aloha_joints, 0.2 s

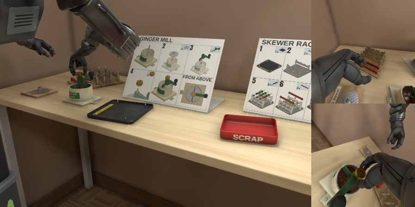R joints 47 18 -56 80 70 -68 -42, 515 10 127, 0 -1 -100, 9 100 -1, 35, tips 12 15 104, 20 63 106, 6 63 105, -9 34 54, -18 33 49. L joints 51 56 -66 93 71 -27 54, 593 198 192, 7 -67 -74, -99 -11 0, 33, tips 12 -16 104, 20 -62 106, 5 -62 105, -8 -34 56, -17 -33 50. Torso joints 906. Base. Camera -610 -636 417, 91 25 -33, 25 -97 -3
[0.882, 0.978, -1.156, 1.620, 1.237, -0.480, 0.935, 0.41, 0.012, -0.016, 0.104, 0.020, -0.062, 0.106, 0.005, -0.062, 0.105, -0.008, -0.034, 0.056, -0.017, -0.033, 0.050, 0.814, 0.317, -0.970, 1.390, 1.229, -1.190, -0.738, 0.44, 0.012, 0.015, 0.104, 0.020, 0.063, 0.106, 0.006, 0.063, 0.105, -0.009, 0.034, 0.054, -0.018, 0.033, 0.049, 0.906, 0.000, 0.000, 0.000]

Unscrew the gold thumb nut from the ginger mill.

[0.882, 0.978, -1.156, 1.620, 1.236, -0.479, 0.936, 0.42, 0.012, -0.016, 0.104, 0.020, -0.062, 0.106, 0.005, -0.063, 0.105, -0.008, -0.034, 0.056, -0.018, -0.033, 0.049, 0.764, 0.348, -0.962, 1.498, 1.074, -1.125, -0.467, 0.45, 0.012, 0.015, 0.104, 0.020, 0.063, 0.106, 0.006, 0.064, 0.105, -0.009, 0.034, 0.055, -0.017, 0.033, 0.049, 0.906, 0.000, 0.000, 0.000]
